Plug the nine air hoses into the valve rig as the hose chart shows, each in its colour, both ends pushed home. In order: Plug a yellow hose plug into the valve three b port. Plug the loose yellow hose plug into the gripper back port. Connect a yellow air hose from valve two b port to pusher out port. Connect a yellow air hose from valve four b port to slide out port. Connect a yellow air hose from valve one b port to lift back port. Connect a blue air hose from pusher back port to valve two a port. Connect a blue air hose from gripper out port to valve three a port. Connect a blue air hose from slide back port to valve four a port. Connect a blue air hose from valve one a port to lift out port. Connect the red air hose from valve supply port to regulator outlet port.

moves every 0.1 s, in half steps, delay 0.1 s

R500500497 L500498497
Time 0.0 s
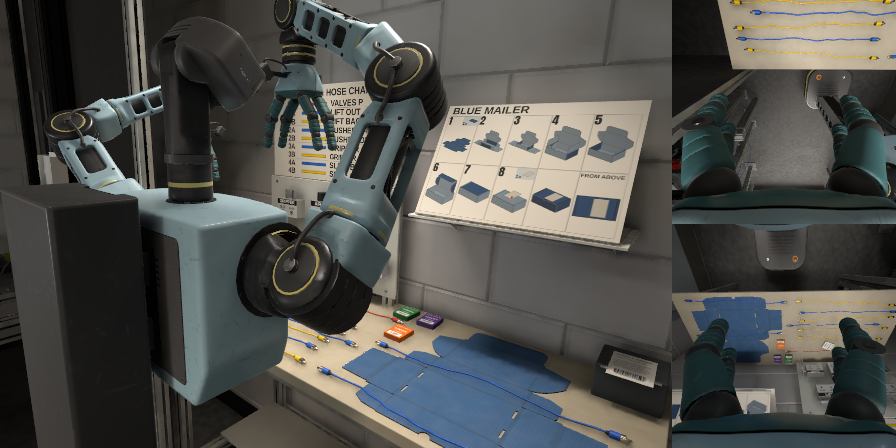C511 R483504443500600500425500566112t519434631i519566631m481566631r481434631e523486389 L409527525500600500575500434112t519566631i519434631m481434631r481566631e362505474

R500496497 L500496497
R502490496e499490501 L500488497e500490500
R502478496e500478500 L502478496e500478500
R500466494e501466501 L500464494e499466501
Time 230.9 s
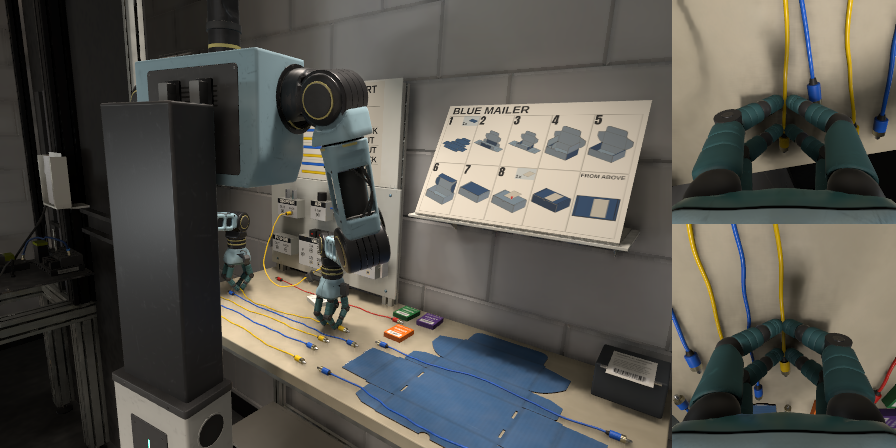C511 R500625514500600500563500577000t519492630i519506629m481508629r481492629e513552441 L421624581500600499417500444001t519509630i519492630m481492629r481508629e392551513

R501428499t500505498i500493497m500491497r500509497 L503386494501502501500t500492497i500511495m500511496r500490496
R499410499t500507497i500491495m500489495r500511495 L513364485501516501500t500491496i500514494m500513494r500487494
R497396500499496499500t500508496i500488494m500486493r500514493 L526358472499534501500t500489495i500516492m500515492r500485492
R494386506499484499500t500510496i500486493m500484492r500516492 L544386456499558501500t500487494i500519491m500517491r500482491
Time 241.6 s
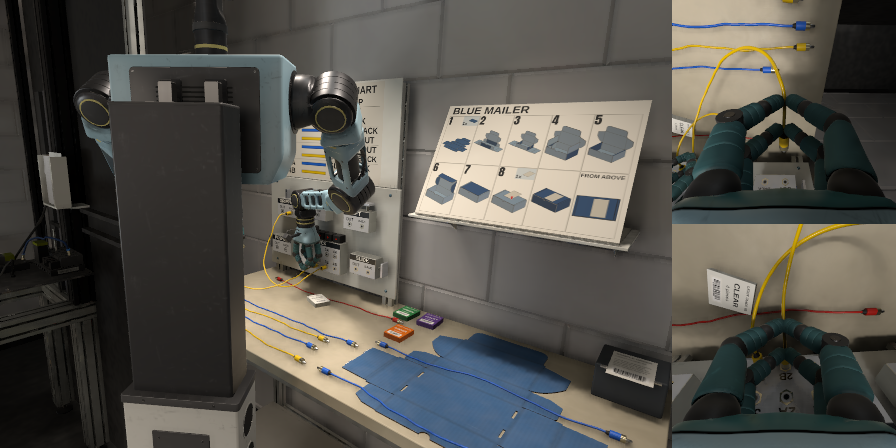C511 R480605578505600507428499570000t519495630i519505630m481506630r481496630e512534507 L416591582500600500424500565001t519509631i519492630m481492630r481508630e376538517

hold
hold
R510498502
hold
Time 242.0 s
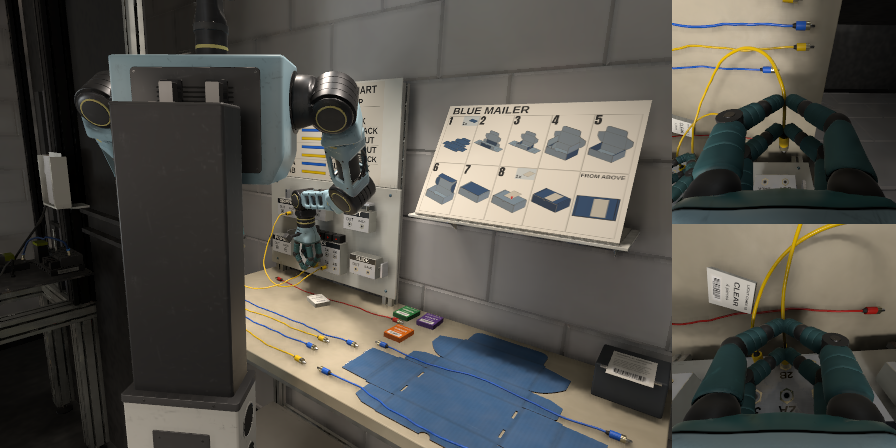C511 R481605578506600507429499570000t519495630i519505630m481506630r481496630e512534507 L416591582500600500424500565001t519509631i519492630m481492630r481508630e376538517

hold
hold
R511500503
hold
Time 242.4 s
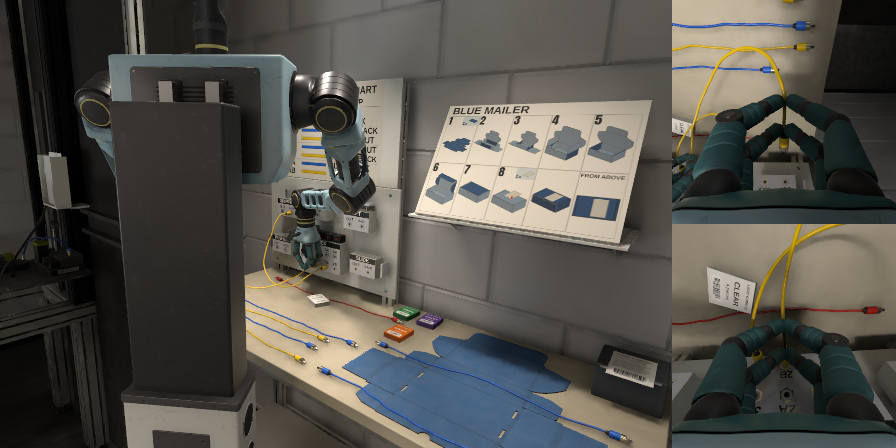C511 R481605578506600507429499570000t519495630i519505630m481506630r481496630e512534507 L416591581500600500424500565001t519509631i519492630m481492630r481508630e376538517

R513498505
R514498506
hold
hold
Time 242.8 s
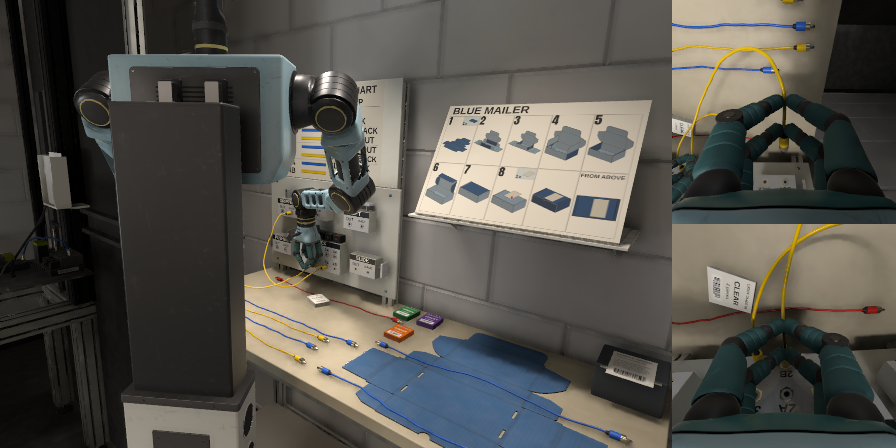C511 R481604578505600507428499570000t519495630i519505630m481506630r481496630e512534507 L416591581500600500424500565001t519509631i519492630m481492630r481508630e376538517

hold
R508500500m500475485r500524485
R506500494t500510494i500483490m500483490r500516490
R504500493t500499499i500498498m500497498r500501498
R502498493t500491501i500509501m500508501r500490501 L502498496
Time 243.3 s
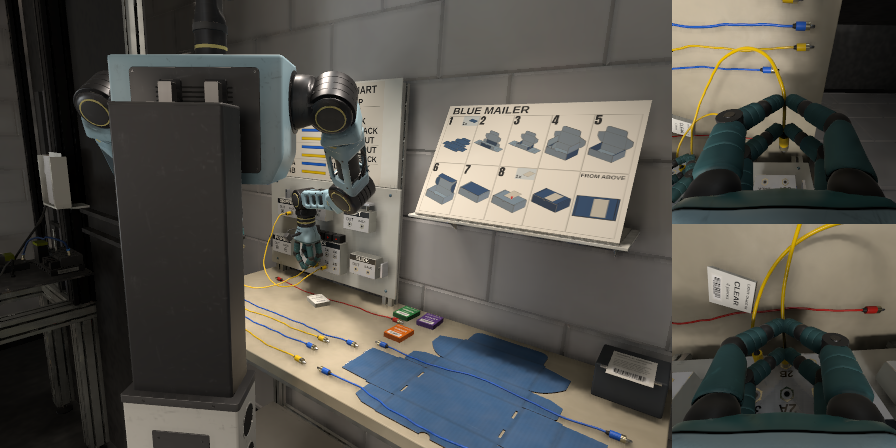C511 R481604578506600507428499570000t519495630i519505630m481506630r481495630e512534507 L416592582500600500424500565001t519509631i519492630m481492630r481508630e376538517

R496484487t500491501i500511501m500509501r500490501 L492498477503498500500
R485470478m500509501 L483498456503496500500
R468466464 L476500437503492500500
R455468449497500500500m500502500 L469500427501490501500t500491496i500512495m500512495r500489495e463528444
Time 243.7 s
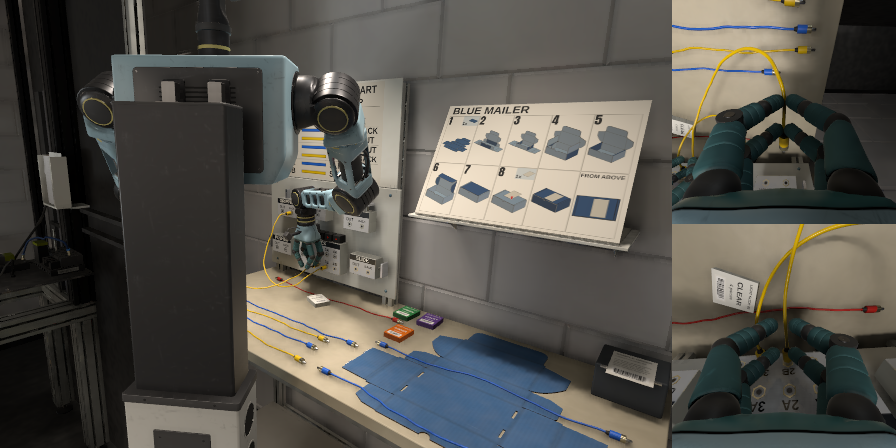C511 R481602577506600507429499570012t519486631i519514631m481513631r481486631e514535506 L416591579500600501424499565001t519509631i519492630m481492630r481508630e374540514

R440472431496500501500 L465500420501490501500t500489495i500514493m500514493r500487493
R427472415 L465500417501488501500t500488495i500516492m500516492r500484492
R414470397496500504500 L464500413501488501500t500487493i500519490m500518490r500482490
R413470382494498503500 L464500413501488501500t500485493i500521489m500520489r500480489
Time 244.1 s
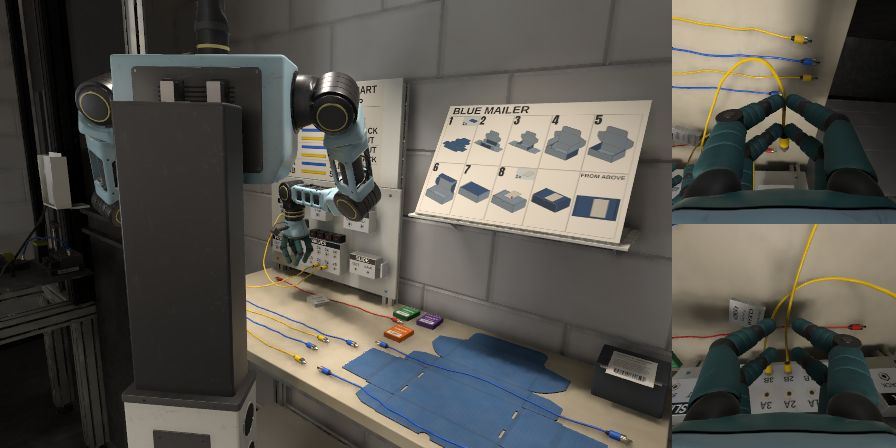C511 R471597566506600506429499570015t519485631i519516631m481516631r481485631e515538501 L410591566499600503420498560000t519509631i519492630m481492630r481508630e365545502

R446476364494488503500e521526452 L464500413500488503500t500484492i500522488m500521488r500479488
R488488351494478503500 L465502414501488504500
R524498342494468503500 L468500420501488504500
R535506342494464503500 L474500426501490501500
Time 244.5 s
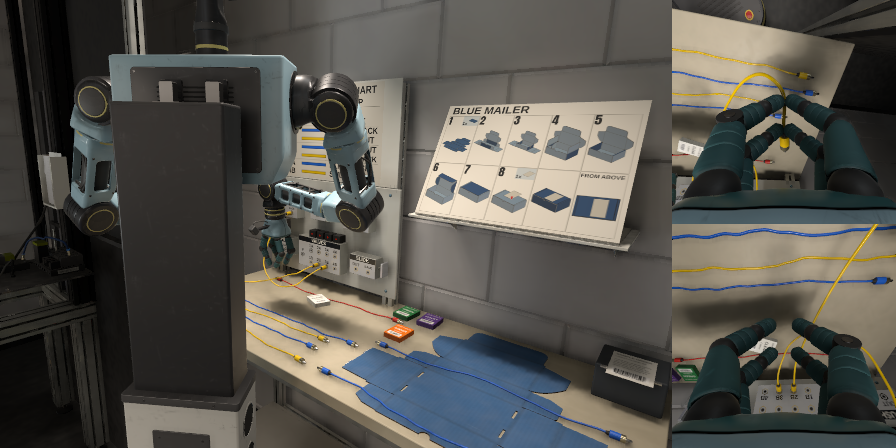C511 R460593543504600505425499566015t519485631i519516631m481516631r481485631e518543493 L403592550498600504416496554000t519509631i519493630m481493630r481508630e356547489

R528508355494464503500 L478500436501490501500e472494444
R513508377493468501500 L479500446t500485492e480494453
R504506419494480500500 L484500466499496501500t500487494i500518491m500518491r500483491
R498504460 L491500484499498501500t500492496i500511495m500511495r500489495
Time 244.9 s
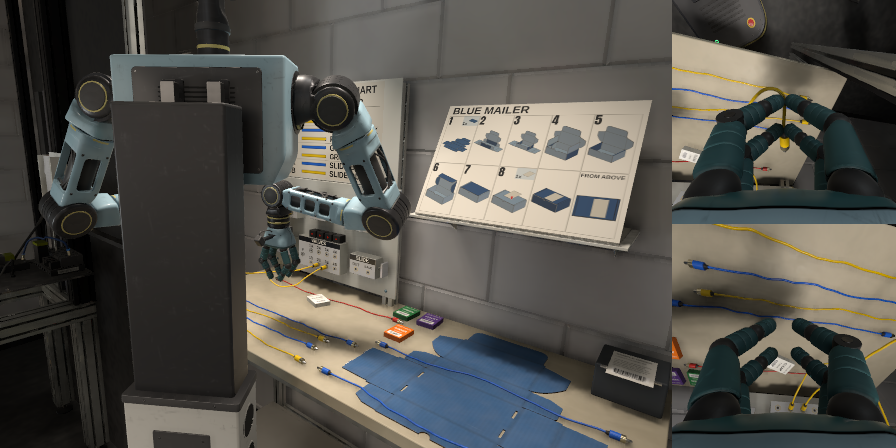C511 R465593518501600504413499549015t519485631i519516631m481516631r481485631e531543479 L399591539497600506413494548000t519509631i519493630m481493630r481508630e350546479

L497500497t500493497i500509496m500508496r500492496
Lm500509496
hold
hold
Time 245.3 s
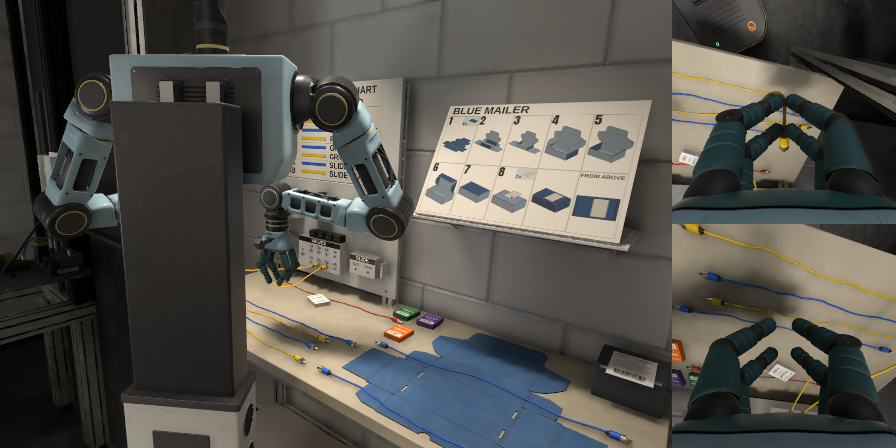C511 R464594513501600502411500545015t519485631i519516631m481516631r481485631e532543478 L398592537496600505412494548000t519509631i519492630m481492630r481508630e350546477

hold
L499500496
R499500496 L499500496
hold
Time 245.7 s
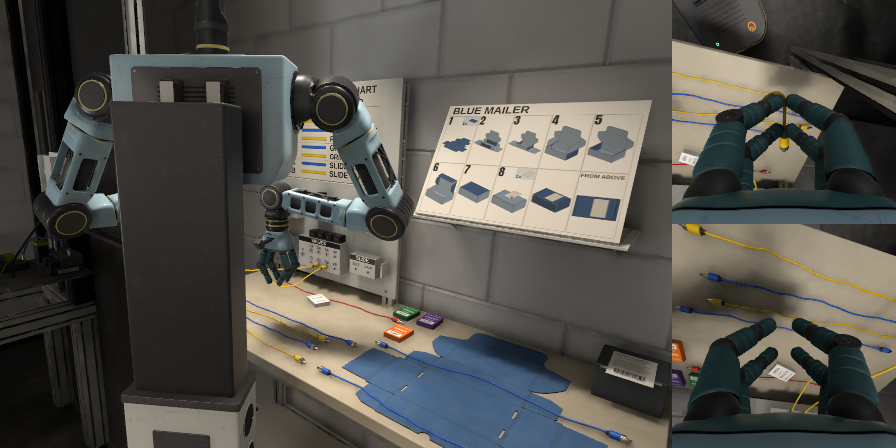C511 R464594513501600502411500545015t519485631i519516631m481516631r481485631e532543477 L398592537496600505412494548000t519509631i519492630m481492630r481508630e350546477

hold
hold
hold
L500498497e519510485
Le543520470
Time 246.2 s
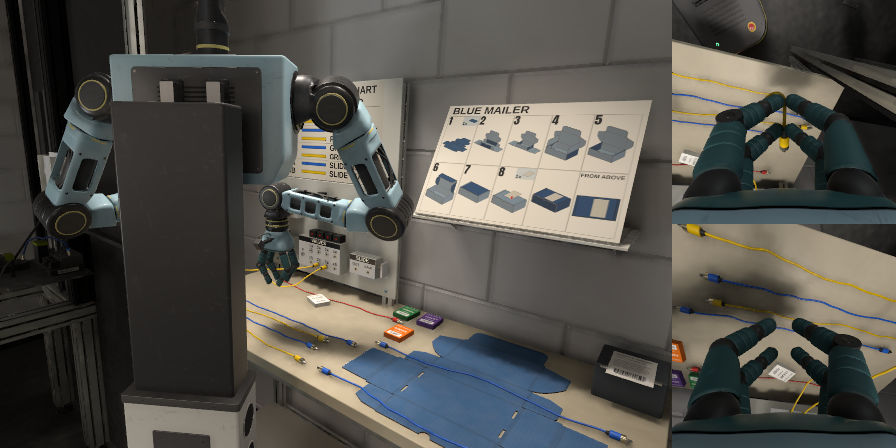C511 R464594513501600502411500545015t519485631i519516631m481516631r481485631e532543477 L398592537496600505412494548000t519509631i519492630m481492630r481508630e350545477

Le559526461
Lt500492497i500511495m500510495r500490496e559524463
Lt500490495i500514493m500514493r500486493
Lt500492496i500512495m500511495r500489495
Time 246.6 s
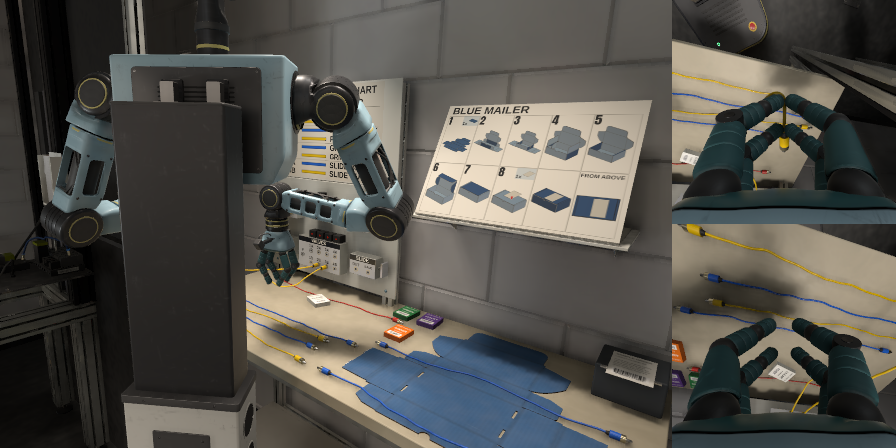C511 R464594513501600502411500545015t519485631i519516631m481516631r481485631e532543477 L398592536496600505412495548000t519509631i519492630m481492630r481508630e358549471

Lt500493497i500509496m500509496r500491496
hold
hold
hold
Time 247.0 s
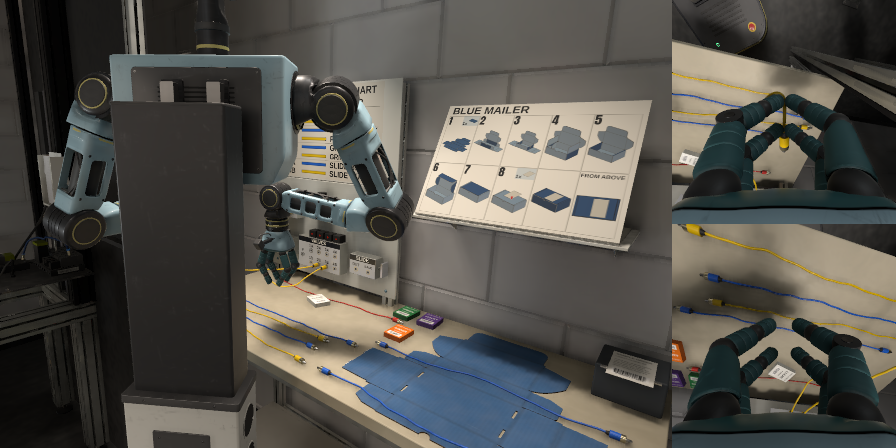C511 R464594513501600502411500545015t519485631i519516631m481516631r481485631e532543477 L398592536496600505412494548000t519509631i519492630m481492630r481508630e360550470

B499498497
B495492485
B489483467
B484475451
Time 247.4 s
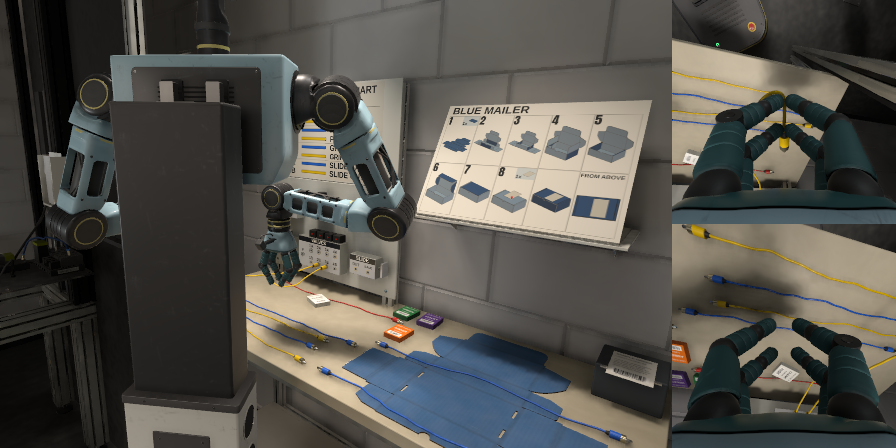C511 R467594511502600502412501548015t519485631i519516631m481516631r481485631e534543475 L401592537496600505414495550000t519509631i519492630m481492630r481508630e361550470

B481471443
B481471444
B484475453
B490484469
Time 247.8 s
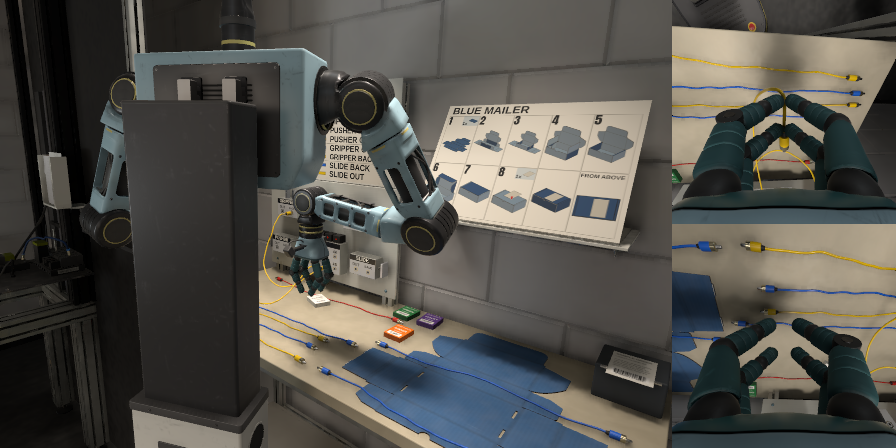C511 R489594495501600502421500561015t519485631i519516631m481516631r481485631e547543450 L428591531496600506423493563000t519509631i519492630m481492630r481508630e376550473

hold
B500501497
B501503497
B501504494
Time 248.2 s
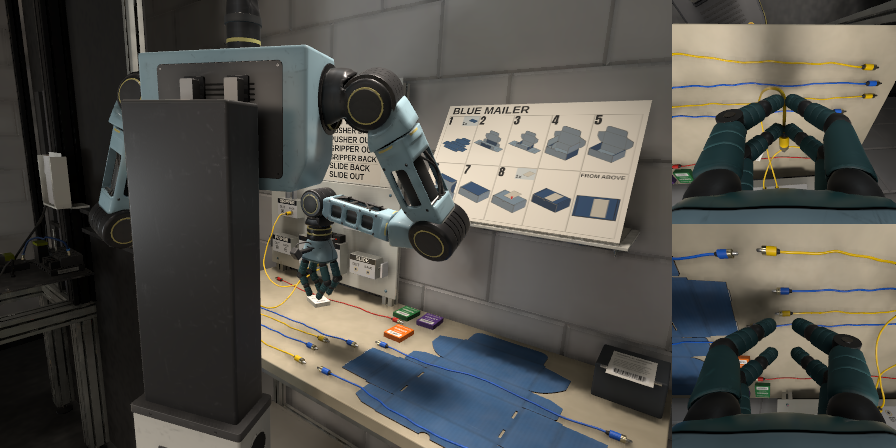C511 R492594492502600502424500565015t519485631i519516631m481516631r481485631e550543442 L432592530497600506426494566000t519509631i519492630m481492630r481508630e381550474

B501505491
B502506489
B502507487
B502508486
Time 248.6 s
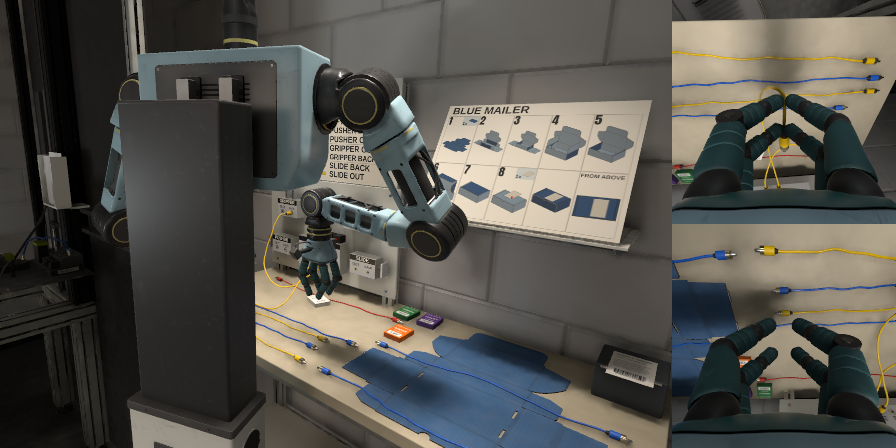C511 R492594491501600502425500567015t519485631i519516631m481516631r481485631e549543441 L434591531497600506427494569000t519509631i519492630m481492630r481508630e380550477

B503509484
B503510483
B503510483
B503509483
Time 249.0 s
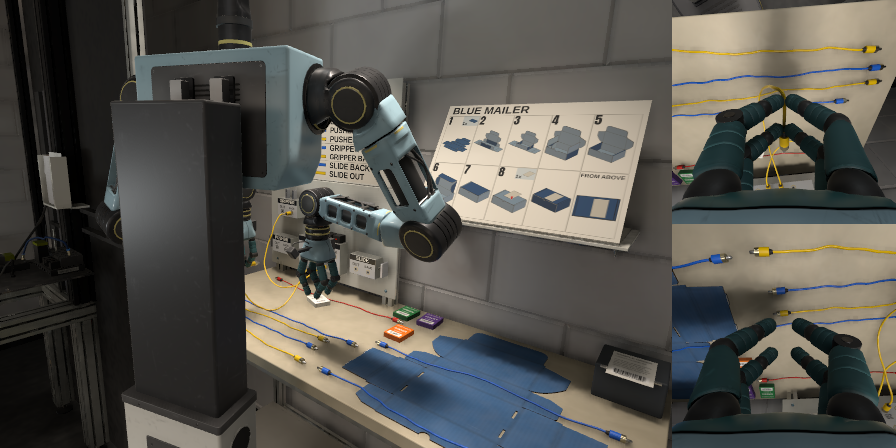C511 R491594492502600501429500570015t519485631i519516631m481516631r481485631e545543438 L435592535498600506431494572000t519509631i519492630m481492630r481508630e379550482

B503509483
B502509484
B502508486
B502507487
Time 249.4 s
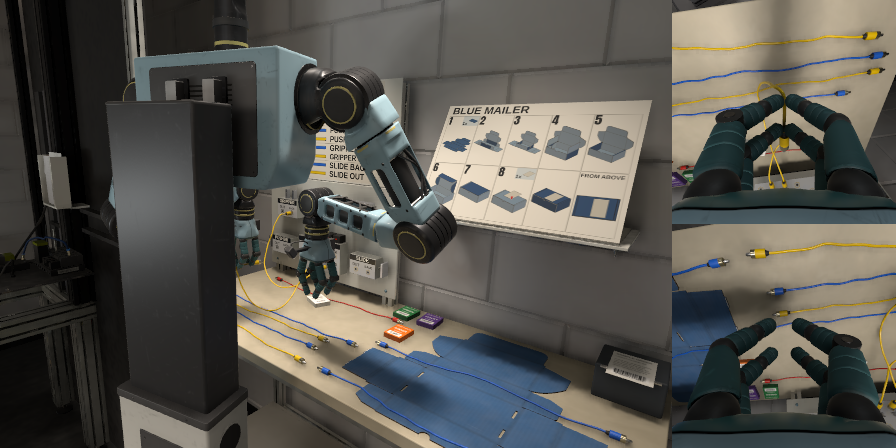C511 R491594493502600501432500574015t519485631i519516631m481516631r481485631e542543436 L437592538498600506434494575000t519509631i519492630m481492630r481508630e378550488

B502507489
B501506491
B501504493
B501502496
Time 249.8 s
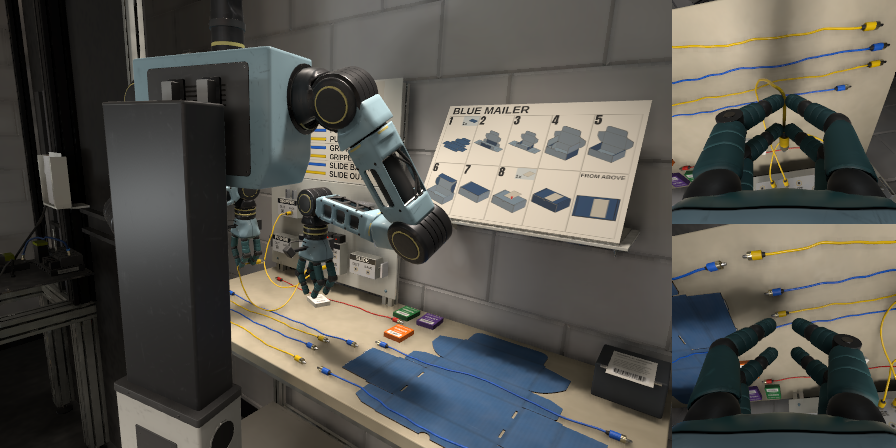C511 R490594493502600501435500576015t519485631i519516631m481516631r481485631e540543435 L437592540498600506437494577000t519509631i519492630m481492630r481508630e377550493

B501501498
B500501497
B501503494
B502506490
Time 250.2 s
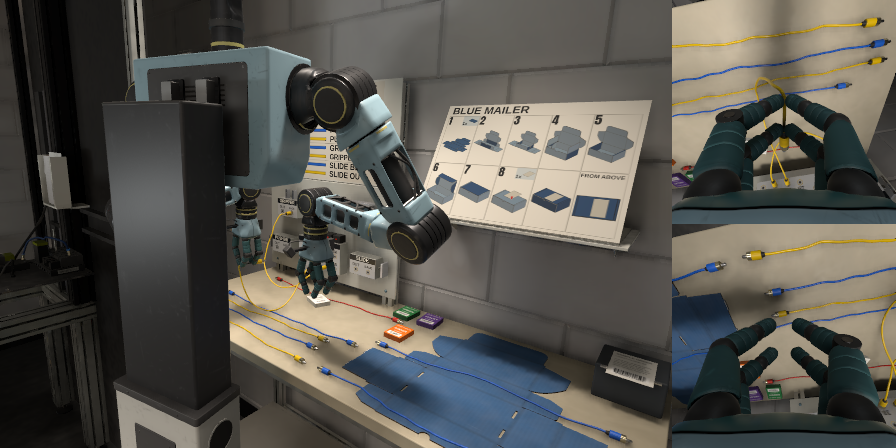C511 R490594493502600501435500576015t519485631i519516631m481516631r481485631e539543434 L438592541498600506438494578000t519509631i519492630m481492630r481508630e377550494

B502508487
B502508485
B502508485
B502508487
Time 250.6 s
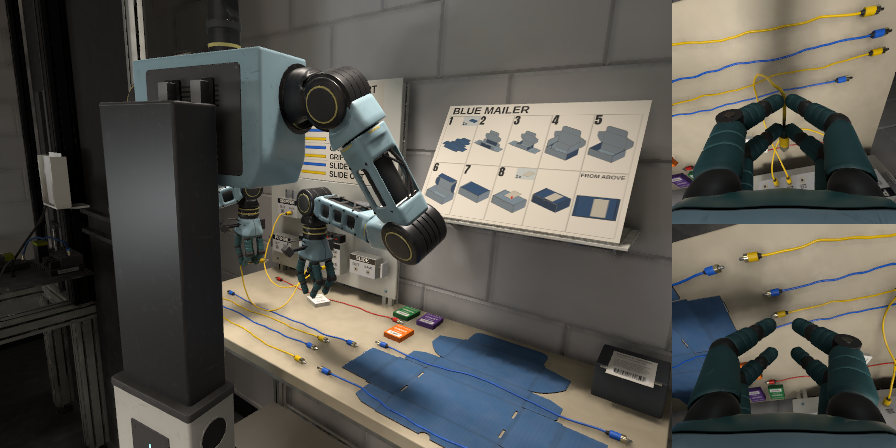C511 R490594494502600501438500579015t519485631i519516631m481516631r481485631e536543433 L439592544498600506441494580000t519509631i519492630m481492630r481508630e377550498

B502506490
B501504493
hold
hold
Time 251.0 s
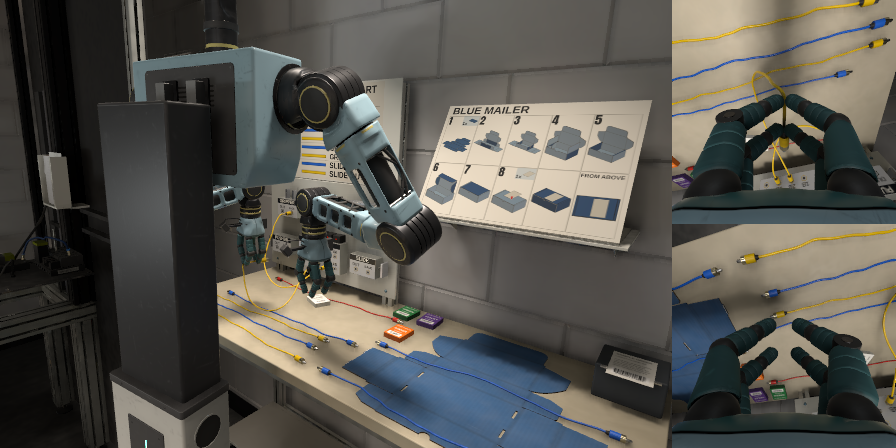C511 R489594494502600501441500580015t519485631i519516631m481516631r481485631e534543432 L440592545499600506443494582000t519509631i519492630m481492630r481508630e377550502

R510498502500496500500 L481498532503492500500
R521496508500492500500 L460498571504486502500
R528494515500490500500 L438500609506478500500
R531494518499488501500 L423500625507476502500e489490541
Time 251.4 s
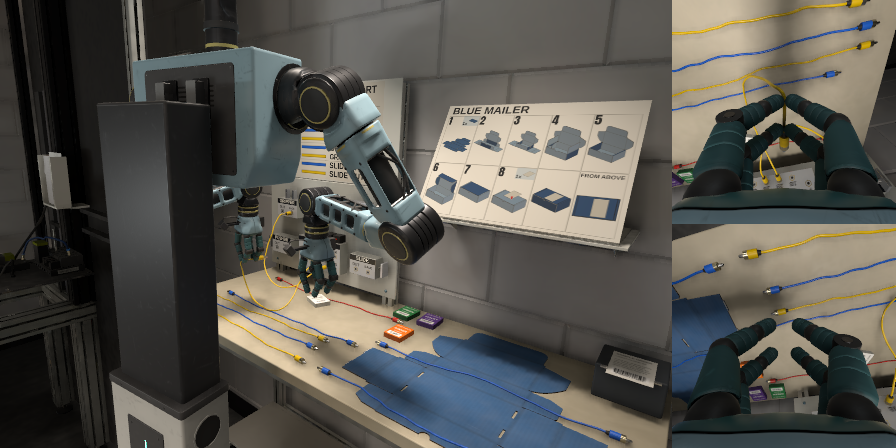C511 R491594495502600501438500579015t519485631i519516631m481516631r481485631e535543432 L436591553498600508439493579000t519509631i519492630m481492630r481508630e376550504

R533494518499488501500 L413500632508474503500t500491496i500512494m500511494r500489495e490488542
R535494516500486500500 L417504631510476504500t500490496i500514493m500514493r500487494
R536494515500486500500 L456520630515484507500t500488495i500516492m500516492r500484493
R536494515500486500500 L504536629519492512500t500487494i500518490m500518490r500482491
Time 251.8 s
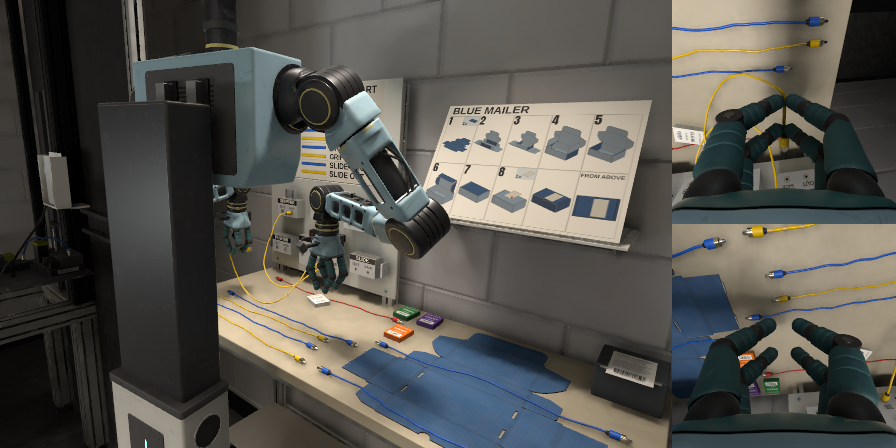C511 R497593498501600501432500574015t519485631i519516631m481516631r481485631e538540433 L422593576495599511428489568000t519509631i519493630m481492630r481508630e374547512

R534494515499488501500 L545540620521500513500t500486493i500521489m500520489r500480490
R534494515500488503500 L567532605518502510500t500485492i500522488m500522488r500480488
R529496513501490501500 L567516582
R525494509500490500500 L555504561507502502500
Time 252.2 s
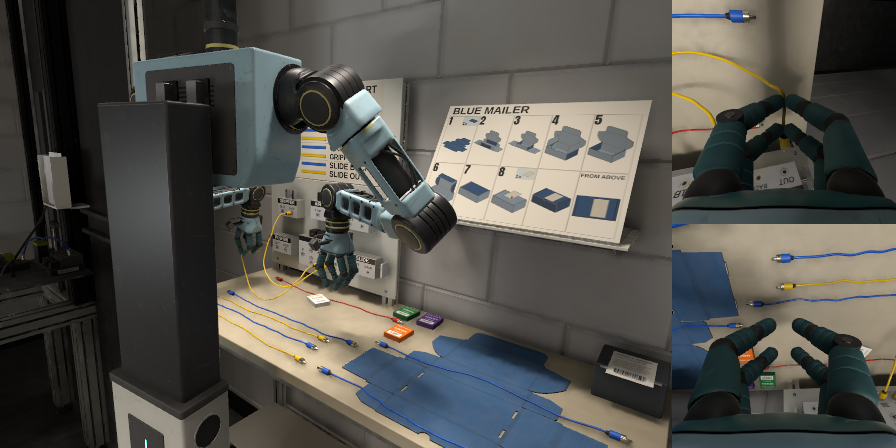C511 R503592501500600500427500568015t519485631i519516631m481516631r481485631e541538435 L429600598488597520428477566000t519508630i519493630m481493630r481507630e385545526

R514496503 L534498533m500521488
hold
hold
Lt500490495i500515492m500515492r500486493
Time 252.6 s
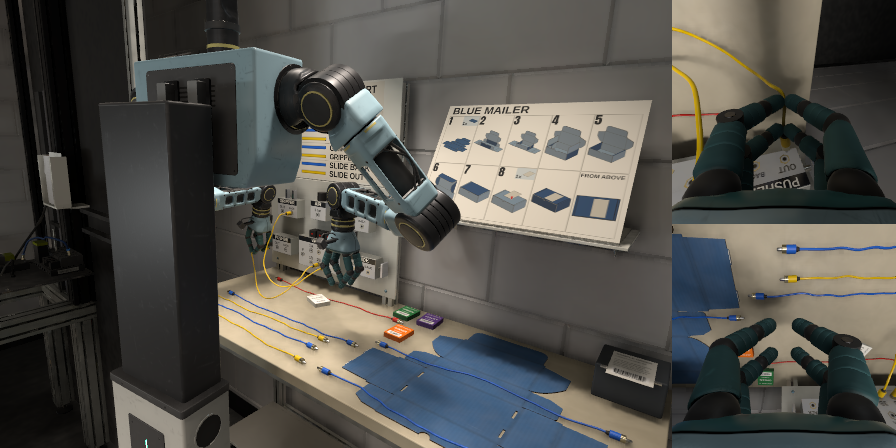C511 R506591503500600500424500565015t519485631i519516631m481516631r481485631e542537435 L435600604487597522429476566000t519508630i519493630m481493630r481507630e394543532

Lt500494497i500509496m500509496r500492496
hold
hold
R501500499 L501498499
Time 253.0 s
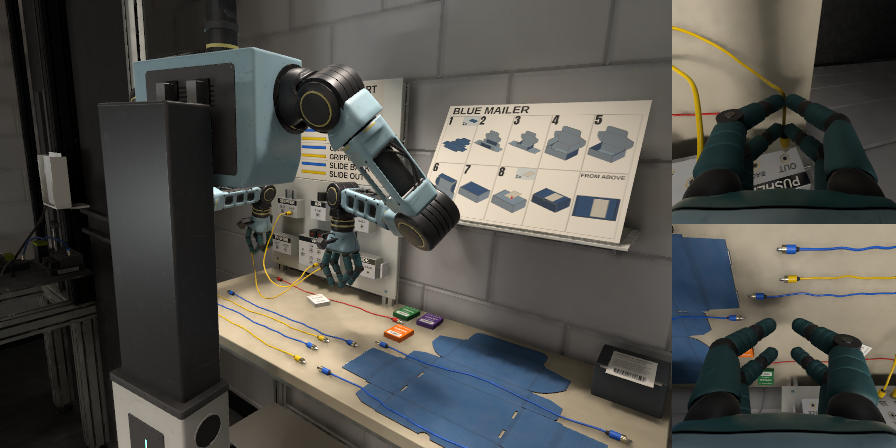C511 R506591503500600500424500565015t519485631i519516631m481516631r481485631e542537435 L435600604488597522429476566000t519509630i519493630m481492630r481508630e394543532

L503498500
R500500500
R500500500
L499500499
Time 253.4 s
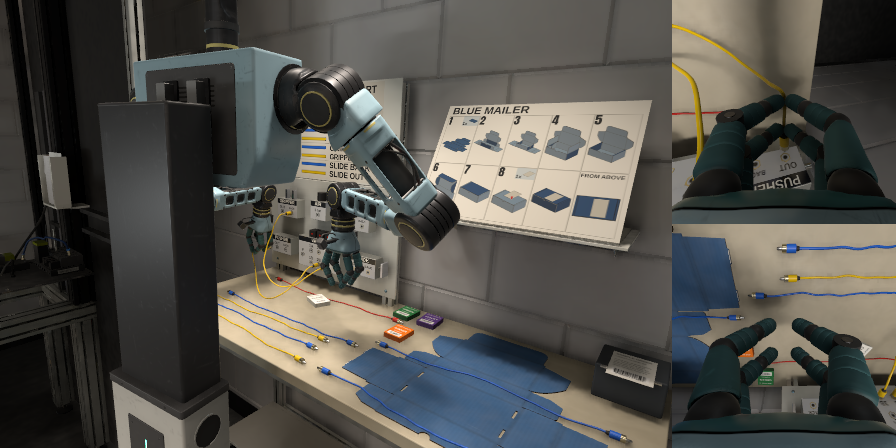C511 R506591503500600500424500565015t519485631i519516631m481516631r481485631e542537435 L435600604488597522429476566000t519509630i519493630m481492630r481508630e394543532

hold
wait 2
L505498509503502500500
L512500519503506500500
L515502522
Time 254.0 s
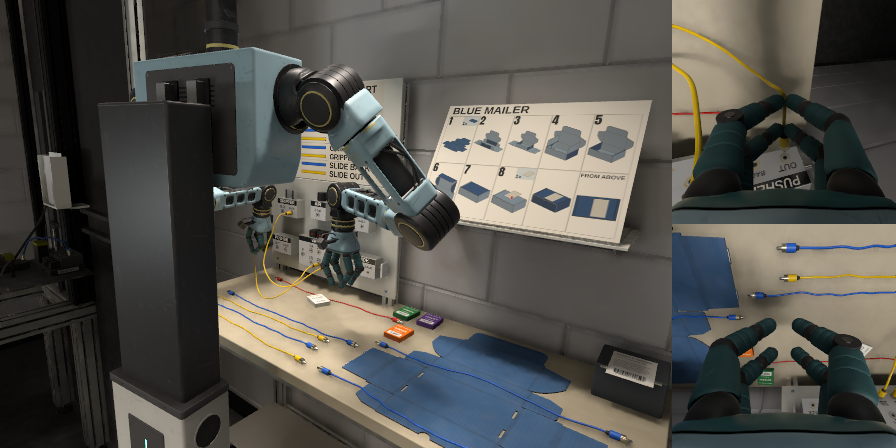C511 R506592503500600500424500565015t519485631i519516631m481516631r481485631e542537435 L435600605488597522429476566000t519509630i519493630m481492630r481508630e394543533

L515502519
L510504513t500491496i500512494m500512494r500489495
L507504510501500499500t500493497i500509496m500509495r500491496
L505504509
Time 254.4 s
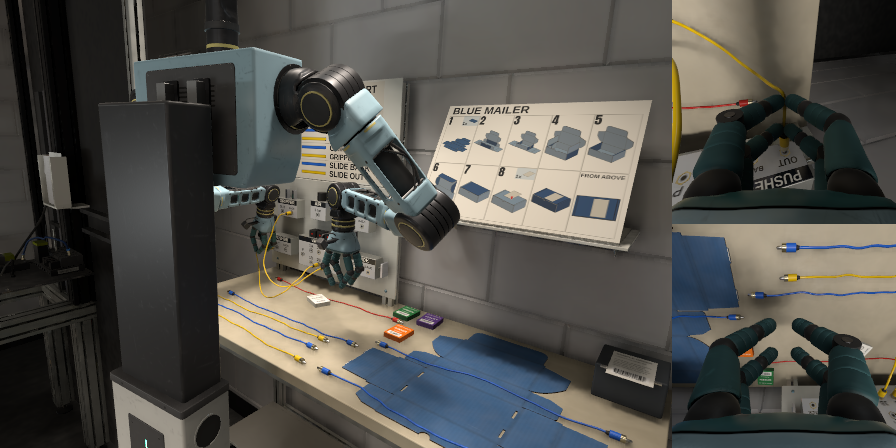C511 R506592503500600500424500565015t519485631i519516631m481516631r481485631e542537435 L438601609488597523430475567000t519509630i519493630m481492630r481508630e398541535

L506500506m500509496
hold
hold
Lt500492497i500510495m500511495r500490496
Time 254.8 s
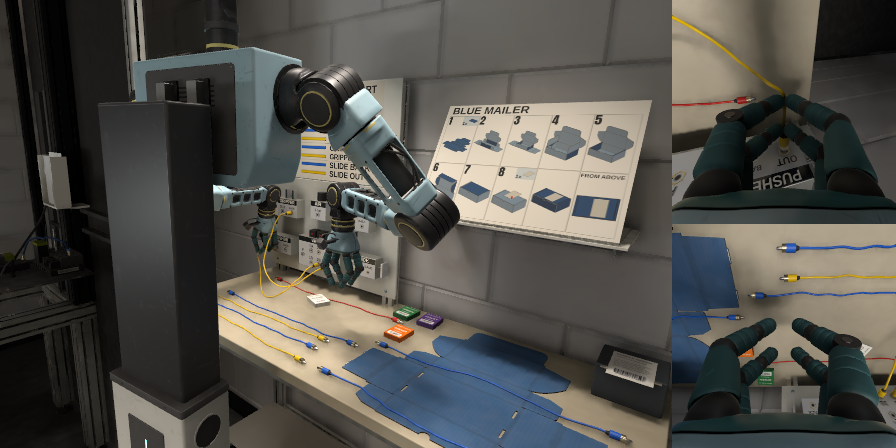C511 R506592503500600500424500565015t519485631i519516631m481516631r481485631e542537435 L439601610489597524430475567000t519509630i519493630m481492630r481507630e399541536

Lt500491496i500513494m500513494r500488495
Lt500489495i500515492m500515492r500486493
Lt500486493i500520489m500520489r500481490
L503498503t500483491i500524486m500524486r500477486
L506496506t500482491i500525485m500525485r500476485
L507496507
L508496509
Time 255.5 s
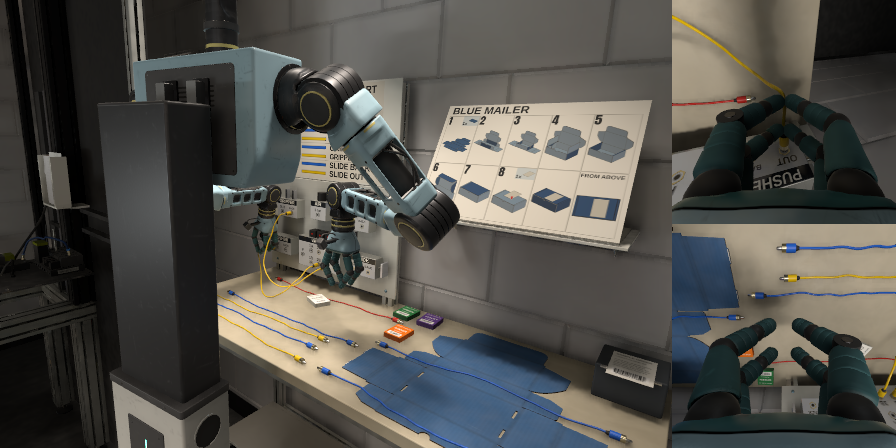C511 R506591503500600500424500565015t519485631i519516631m481516631r481485631e542537435 L439601611488597523430475567000t519508630i519493630m481493630r481507630e400540537

L510498510t500484492i500523487m500523487r500478487
L511498512t500488494i500517491m500517491r500484491
L511498512t500492497i500511495m500511495r500490495
L512496513t500496499i500506498m500506498r500495498
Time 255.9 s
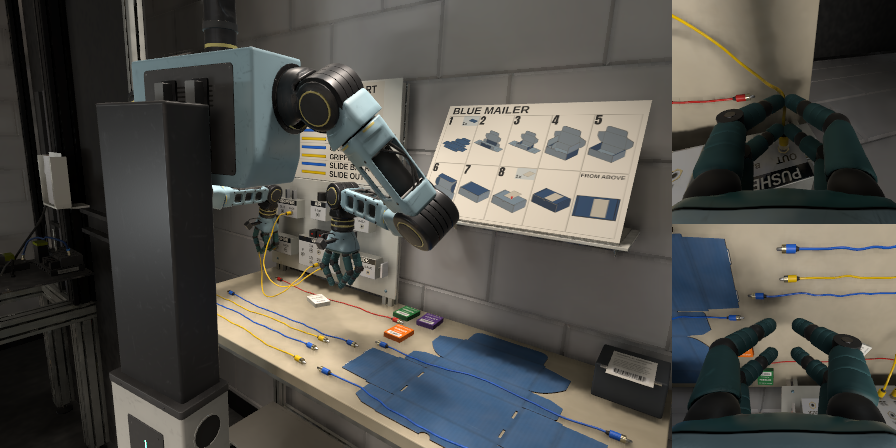C511 R506591503500600500424500565015t519485631i519516631m481516631r481485631e542537435 L440601611488597523430475567000t519508630i519493630m481493630r481507630e401539538

hold
L511498509t499495498i500507497
Lr500494498
Lm500506497
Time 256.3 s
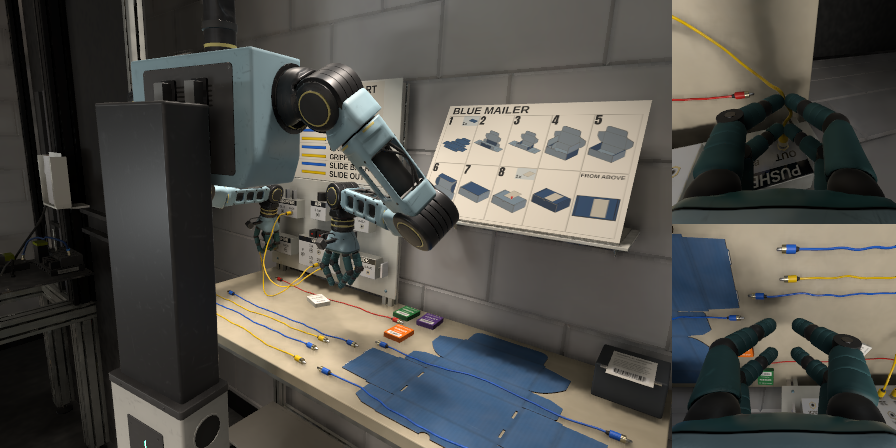C511 R506591503500600500424500565015t519485631i519516631m481516631r481485631e542537436 L440601612488597523430475567000t519508631i519492630m481493630r481507630e402539539

hold
Lt499495498
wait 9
L508498506
L508496503
hold
L507496504
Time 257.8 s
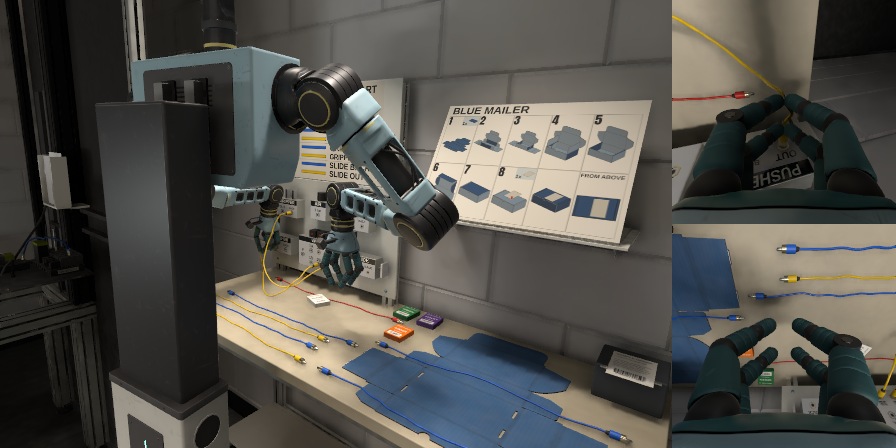C511 R506591503500600500424500565015t519485631i519516631m481516631r481485631e542537436 L441601612488596523430475567000t519508631i519492630m481493630r481507630e402539539

L508496506
L508494506
hold
L508498506
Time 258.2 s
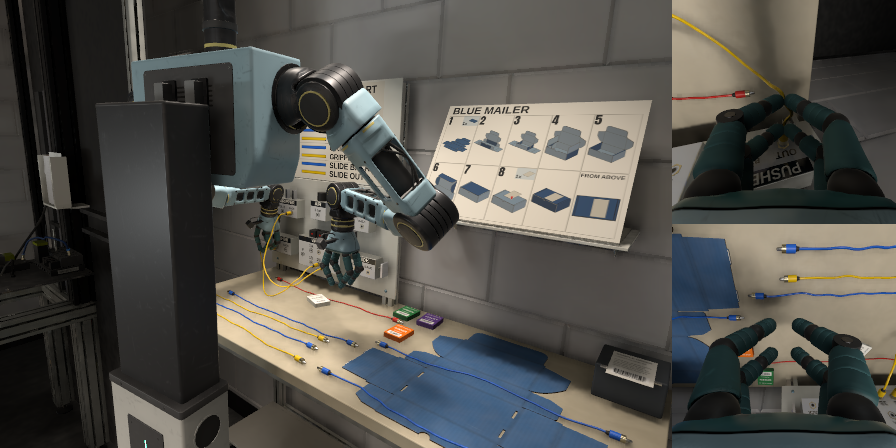C511 R506591503500600500424500565015t519485631i519516631m481516631r481485631e542537436 L441600612488596523430475567000t519508631i519492630m481493630r481507630e403539539

L508498506
L508498506
hold
hold
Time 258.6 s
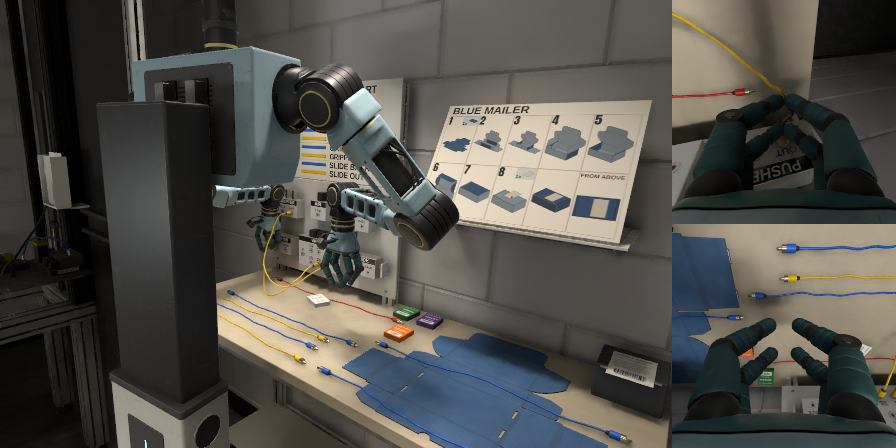C511 R506591503500600500424500565015t519485631i519516631m481516631r481485631e542537436 L441600613488597523430475567000t519508631i519492630m481493630r481507630e403538539

L503498500
L500498497t499498499i500504498m500502499r500498499
L499498496t499503500i500497500m500496501r500504501
R499500499500502500500 L497496494t499507500i500493500m500492501r500508501
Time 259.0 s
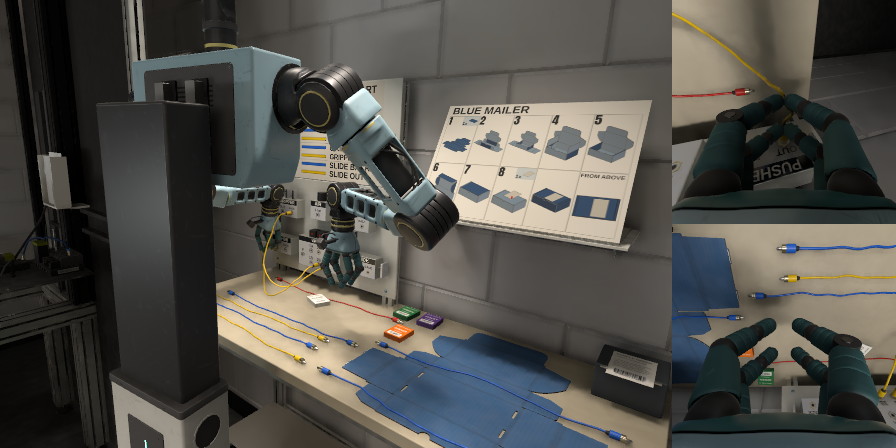C511 R506591503500600500424500565015t519485631i519516631m481516631r481485631e542537435 L441600613488596524430475567000t519508631i519492630m481493630r481507630e403538539

R493502496500514500500 L493484484t499508501i500492501m500491502r500509501
R485506495500526500500 L484472471m500493501r500508501e478516480
R478510494500538500500 L470468457499500499500t500502500m500497500r500503500
R475512494500546500500 L453476442494500497500i500499500m500499500
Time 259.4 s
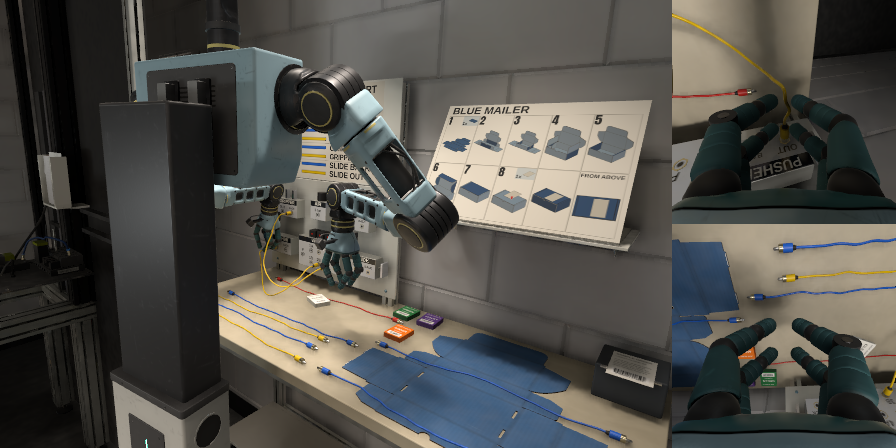C511 R506592503500600500429500571015t519485631i519516631m481516631r481485631e541538435 L441598611489596524430475567014t518516631i519485631m481486631r481515631e400540537

R473514495501552499500 L436482423490500496500
R472516496503554500500 L419486406487500495500
R473516498501556501500 L404488387486492494500
R475516497500556500500 L398492379485478493500e409516407
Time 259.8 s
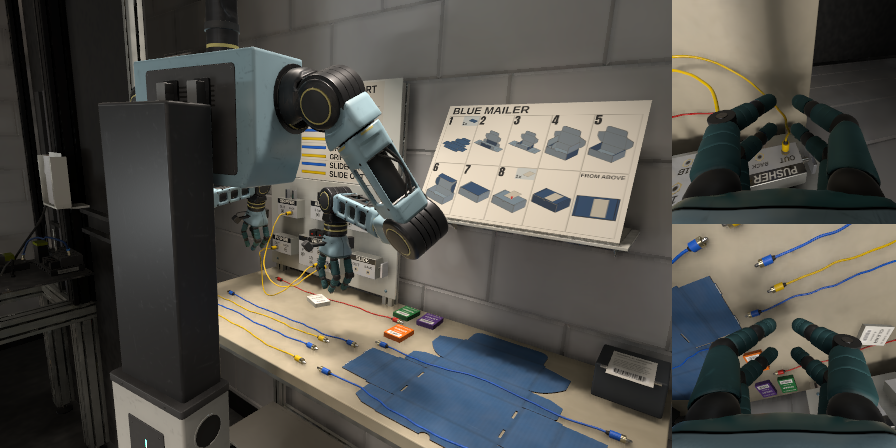C511 R501595502500600500454500589015t519485631i519516631m481516631r481485631e536541434 L431594599491598520430480568015t518516631i519484631m481485631r481516631e387545528

R476514495500556500500 L412500390485454493500e444516409
R476514495500556500500 L434510413485432493500e482518420
R477516497500556500500 L458520438489416494500e516520438
R479518498500556500500 L474524455492410494500
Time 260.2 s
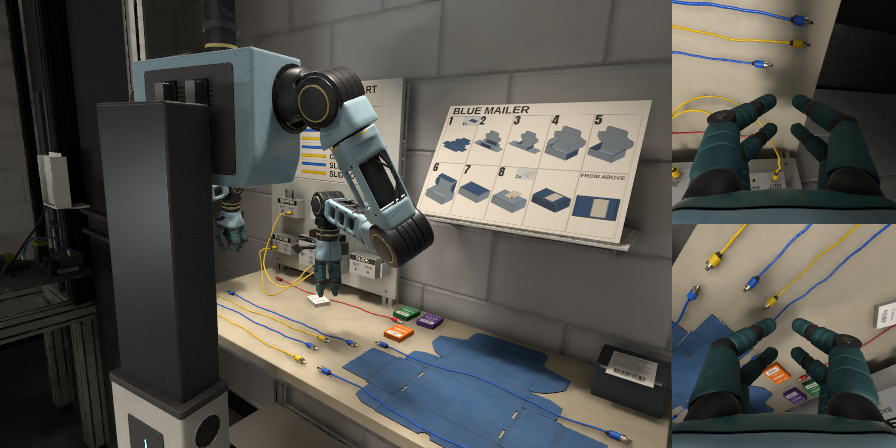C511 R496597502500600500487500599015t519485631i519516631m481516631r481485631e530545433 L415594580494599511415489551015t518516631i519484631m481484631r481516631e375548512

R480516499501556499500 L481524466493410496500
R480516497501556499500 L482524470496410496500
R479516495501554499500 L481524471497410494500
R479514495501554501500 L482524473499410493500
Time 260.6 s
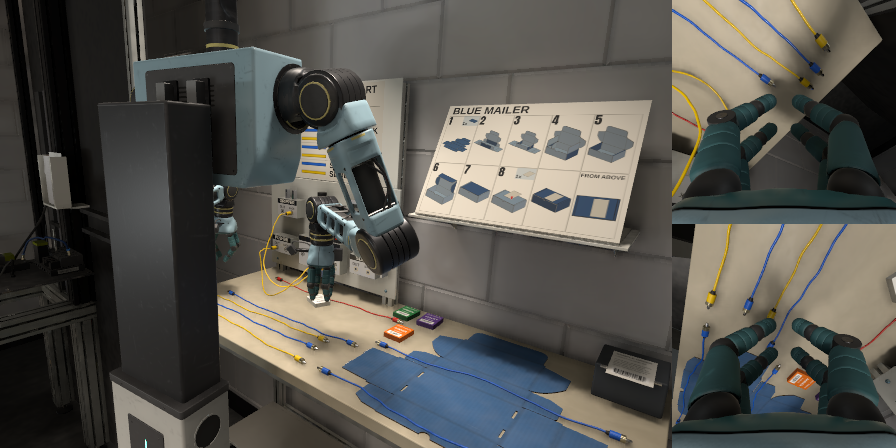C511 R493601502500600500522500598015t519485631i519516631m481516631r481485631e523549432 L411598573494600503400494499015t518516631i519484631m481484631r481516631e381551503

R482514495501552501500 L482522475500412494500
R486512497500548500500 L482522478500416494500e548508460
R489512497501542499500 L485520481502424496500
R489510497501536499500 L488516484502436496500
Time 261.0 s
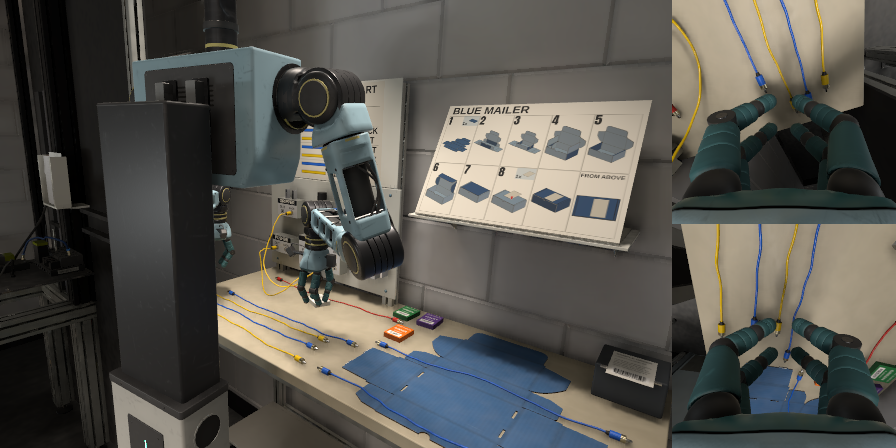C511 R489603502500600500552500585015t519485631i519516631m481516631r481485631e517551430 L408602569498600500415498447015t518516631i519484631m481484631r481516631e388553496

L490510490501458499500
R496502496500510500500 L494504494
hold
hold
